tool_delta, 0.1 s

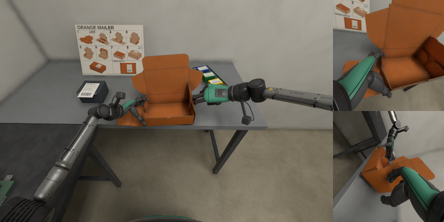R 163 457 471, -20 82 54, -97 -23 -1, 49, tips 15 15 125, 24 79 125, 7 78 125, -10 40 66, -22 39 60. L -91 513 450, 75 66 -2, 4 -8 -100, 96, tips -5 -4 123, 30 -130 106, 4 -134 106, -12 -131 104, -31 -125 83. Base. Head 2 46. Camera 1414, 0 74 68, 100 0 0

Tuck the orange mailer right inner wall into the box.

R500500501500500500501t500500500i500501500m500501500r499500500l500500500 L498501503498500499500t501498501i496501500m502505503r500500500l500500500 B500500500 E500500
